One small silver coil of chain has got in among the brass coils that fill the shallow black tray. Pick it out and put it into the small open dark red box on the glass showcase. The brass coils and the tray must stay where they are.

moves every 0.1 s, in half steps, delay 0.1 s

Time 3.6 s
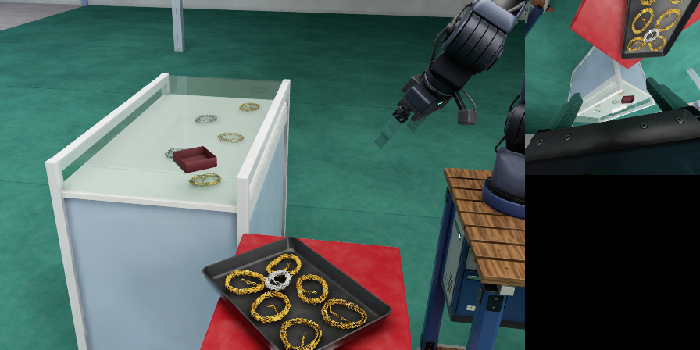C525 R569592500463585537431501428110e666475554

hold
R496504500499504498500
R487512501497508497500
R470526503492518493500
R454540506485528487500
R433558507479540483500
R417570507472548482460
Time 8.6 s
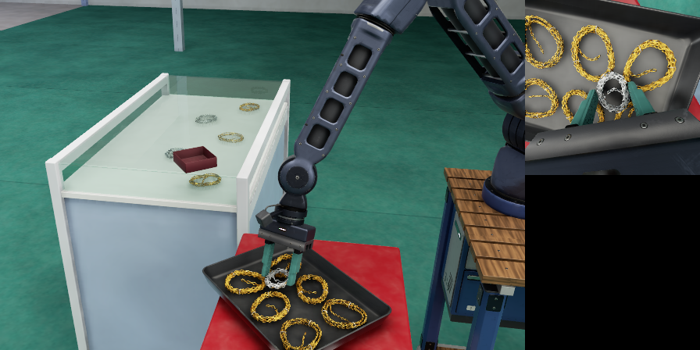C525 R512669488483594472414500551053e587512537

R500428500e550460495
R500426500e549460497
R500438500e541468499
R500456500e530478499
R500478500e515488500
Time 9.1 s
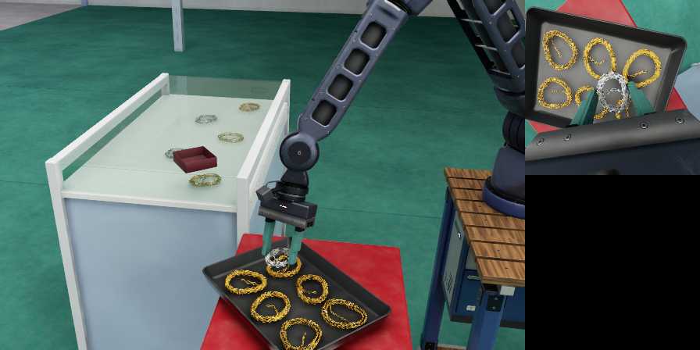C525 R512656488483594472414500551053e596504536

Re506494499
hold
hold
R495490509500504500500
R489480520498508501500
R480462538498516501500
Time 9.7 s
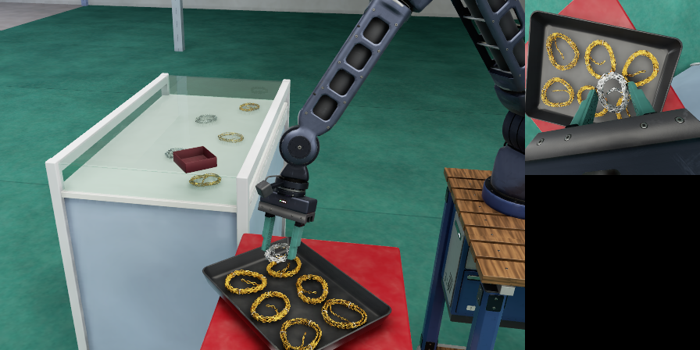C525 R511653489483594472415500553053e598503536

R472450555500524500500
R461434573500532500500
R454424587500536500500
R446422599500540500500
R445424606500542500500
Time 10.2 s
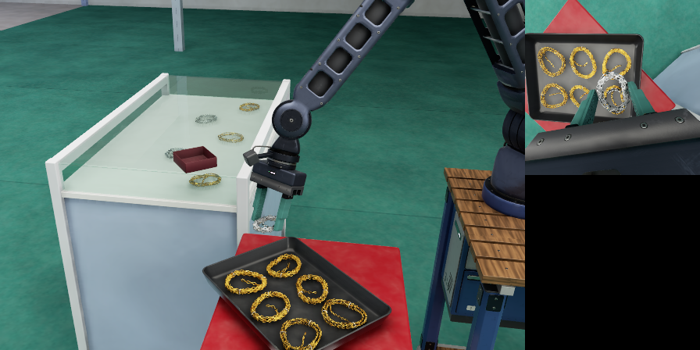C525 R504640504477594476429500570053e605498539

R441432613500542500500e524484504
R441438615501542502500
R438448619501542502500
R439458620501542502500
R436468624500542500500
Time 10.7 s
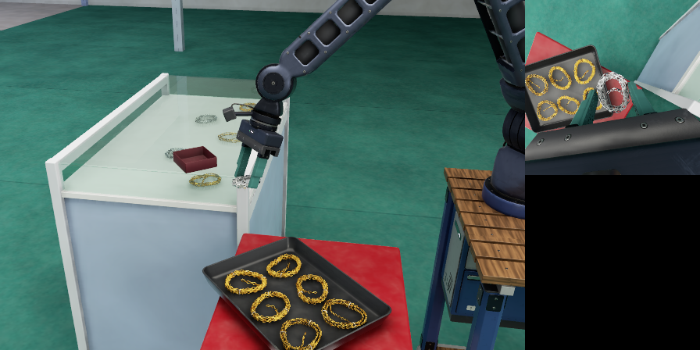C525 R491628528470594484453500588053e607496541

R437480626500540500500
R435490627500540500500
R436498628500542500500
R435502627501542502500e452534500
R436506628501542502500
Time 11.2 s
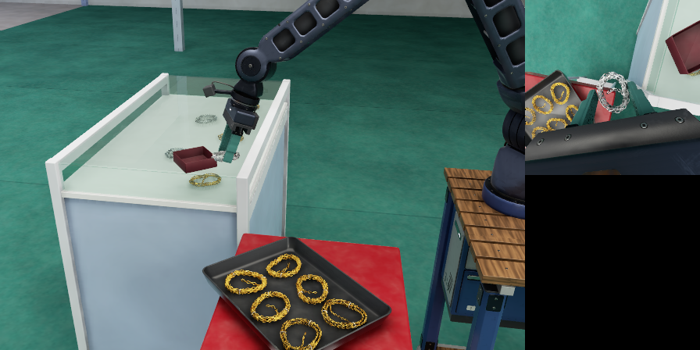C525 R477625555467594493482501598053e600500544

R437510628501542502500
R437514628500542500500
R439518622500540500500
R441518617503538501500
R450518602503534501500
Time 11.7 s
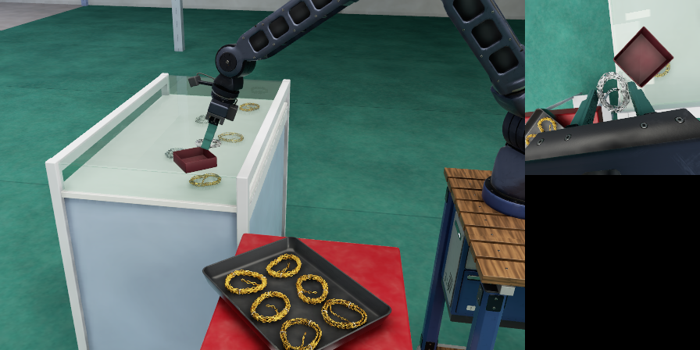C525 R464628581466594503512501599053e587510545

R457518584501528502500
R469514562501520502500
R480510542500514500500
R489504520
R496502511500504500500
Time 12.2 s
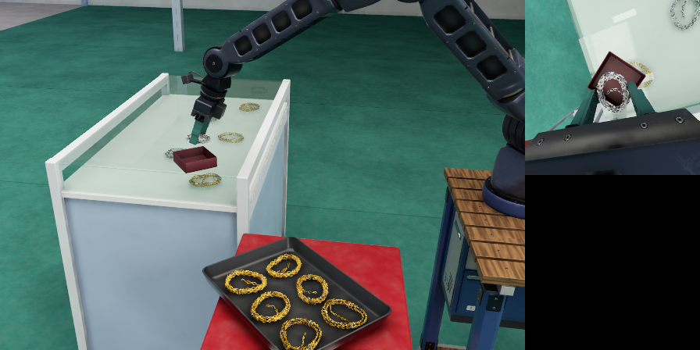C525 R458631594467594509526500596053e579517547

hold
hold
hold
R497508499
R496520500
R492540502e479522497
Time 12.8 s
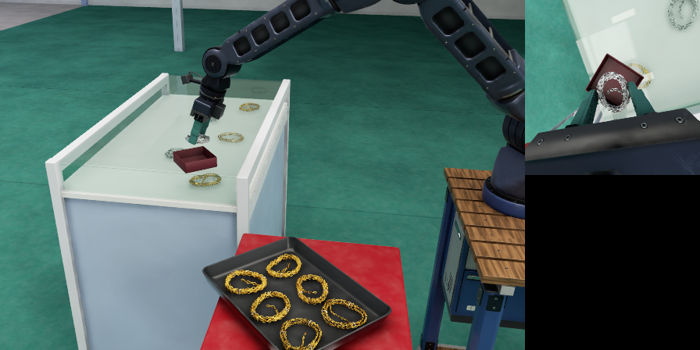C525 R457633595467594509527500596053e579517547

R491554504
R489560505
R491560504
R493550503
R494540501
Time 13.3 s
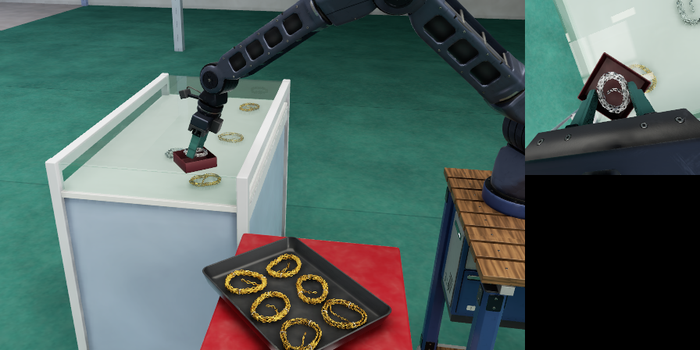C525 R456644596467594509527500596053e573523548

R496530500
R496520500
hold
hold
hold
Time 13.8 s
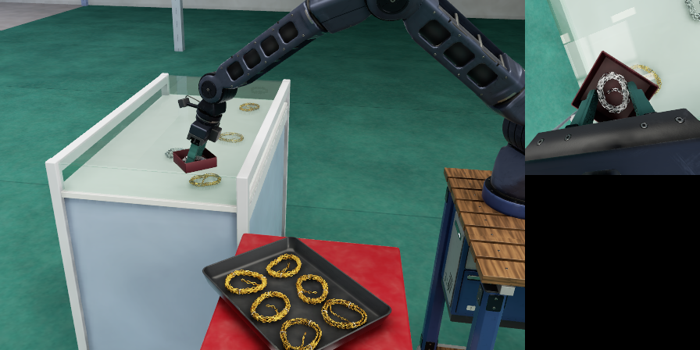C525 R455648595467594509527500596053e571526549

R501502502500500500510
R501502502500500500507
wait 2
R500498500
R502490499
R504480498
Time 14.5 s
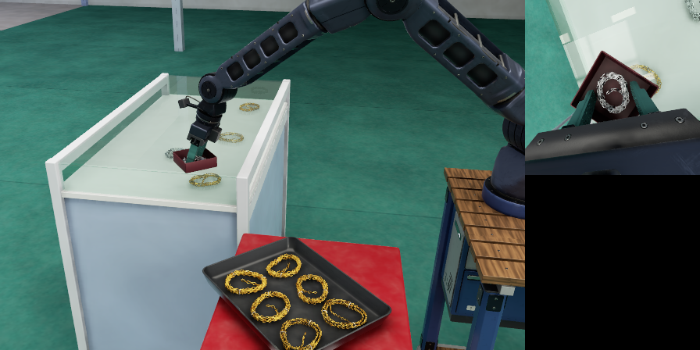C525 R455648596467594509527500596060e571526549

R505462498
R510442498
R516418497
R524402495500500500540
R536394492500500500540e558442482
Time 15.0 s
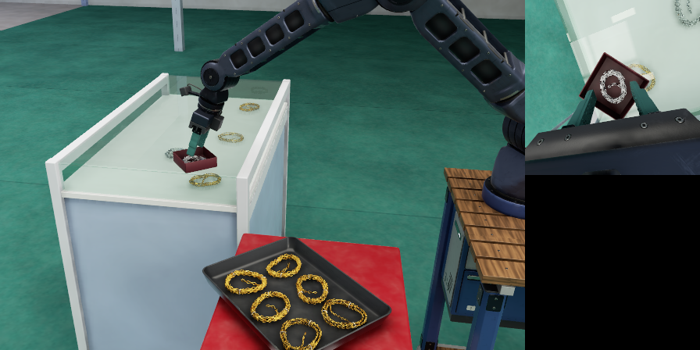C525 R457636595467594509527500596060e577519548

R545398493500500500540
R550412495500500500540
R546430494502500499540
R536450497501500497527
R524468495
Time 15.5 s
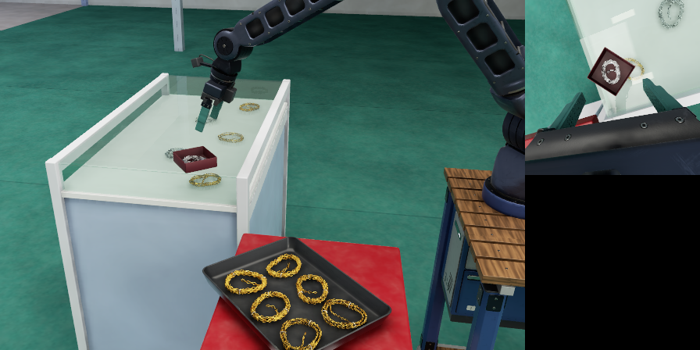C525 R466618594467594510527500596106e590507545

R515484500
R506494499500500500500
hold
hold
hold
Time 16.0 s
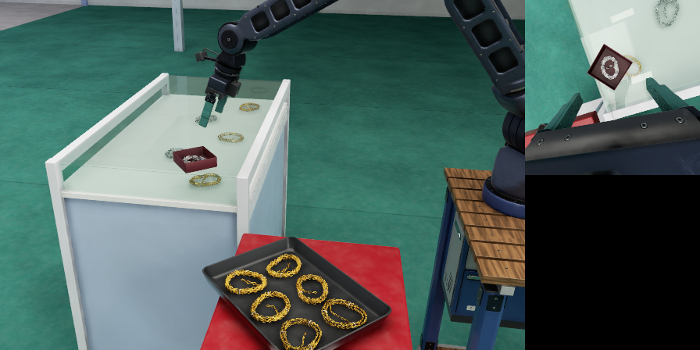C525 R468616594467594509527500596110e592506545

hold
hold
hold
hold
hold
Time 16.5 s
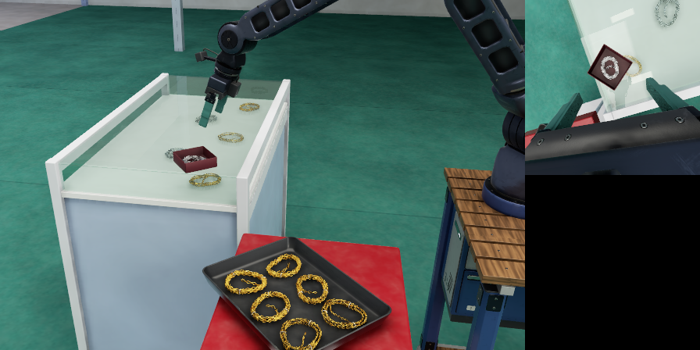C525 R468616594467594509527500596110e592506545

done
